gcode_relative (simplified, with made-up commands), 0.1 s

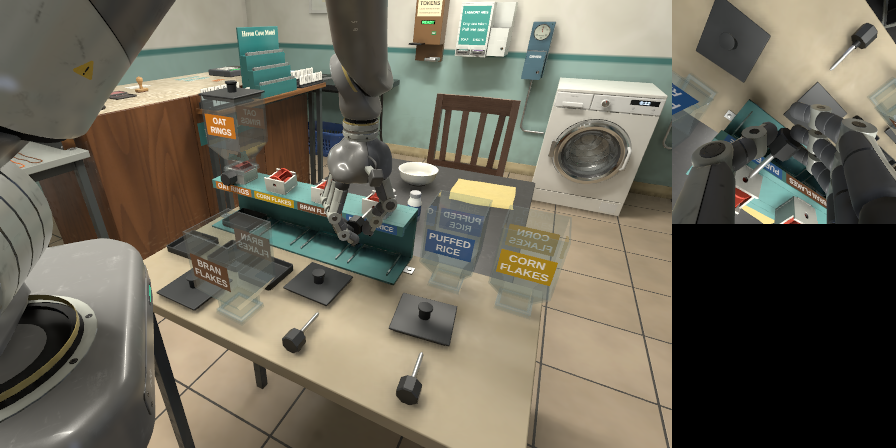R 519 259 160, 2 1 -100, -97 24 -1, 15, tips 0 -20 175, 30 15 177, 0 18 178, -30 22 178. Base. Camera 224 -300 512, 35 80 -48, 91 -40 0

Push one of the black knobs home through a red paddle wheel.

G91 G1 X2.2 Y2.1 Z-0.7 A-0.2 B-0.1 C0.0 S0.0
